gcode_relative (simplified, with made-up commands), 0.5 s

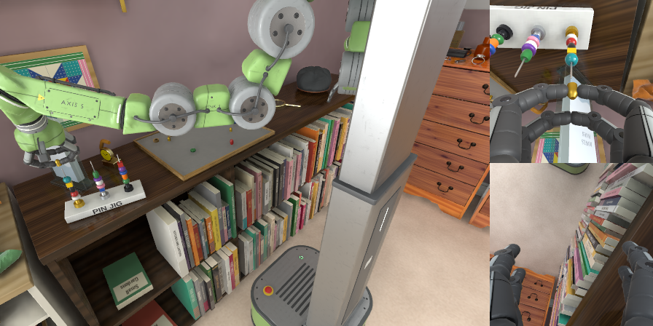R 252 -524 86, 0 -1 -100, 91 41 0, 126, tips 18 -74 147, 18 74 147, -18 74 147, -18 -74 147. L 490 614 175, 45 -12 -88, 26 97 0, 7, tips 18 13 131, 18 -11 131, -18 -6 130, -18 6 130. Base. Camera -303 665 549, 61 -57 -55, -69 -72 -3

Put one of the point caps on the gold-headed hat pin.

T2 G91 G1 X-0.9 Y-0.5 Z-14.5 A0.0 B0.0 C0.0 S0.0
